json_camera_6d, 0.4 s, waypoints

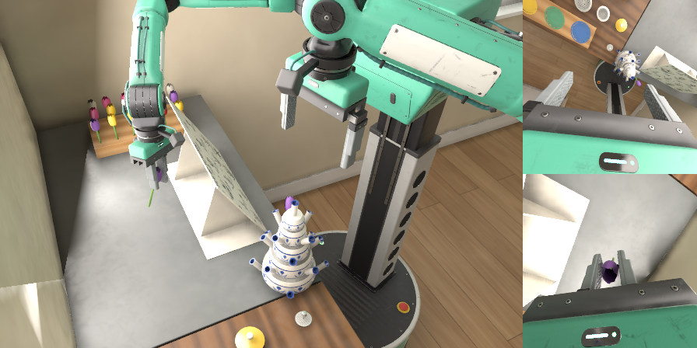R -249 17 1139, 2 84 54, -47 48 -74, 24. L 83 -53 702, -3 73 69, -68 -52 52, 110. Base. Camera 1862, 2 -73 -69
{"right": {"position": [-0.249, 0.017, 1.139], "rotation": [0.880, 0.240, -0.410, -0.474, 0.481, -0.737], "gripper": 0.024}, "left": {"position": [0.083, -0.053, 0.702], "rotation": [-0.735, 0.452, -0.506, -0.678, -0.519, 0.521], "gripper": 0.110}, "base": [0.000, 0.000, 0.000]}

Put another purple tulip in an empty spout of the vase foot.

{"right": {"position": [-0.128, 0.071, 1.066], "rotation": [0.863, 0.327, -0.385, -0.497, 0.411, -0.765], "gripper": 0.023}, "left": {"position": [0.083, -0.052, 0.702], "rotation": [-0.735, 0.451, -0.507, -0.678, -0.520, 0.520], "gripper": 0.110}, "base": [0.000, 0.000, 0.000]}
